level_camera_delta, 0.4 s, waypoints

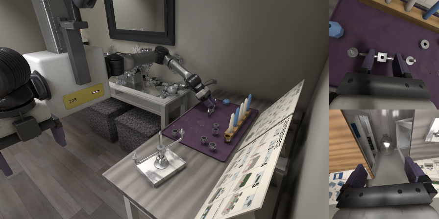R -282 261 297, 0 100 0, 62 0 79, 94. L 278 525 1022, 62 71 -35, -48 -1 -88, 46. Base. Camera 593, -1 48 88, 100 2 0

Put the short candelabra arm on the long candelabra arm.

R500500500 L500540500501500500500
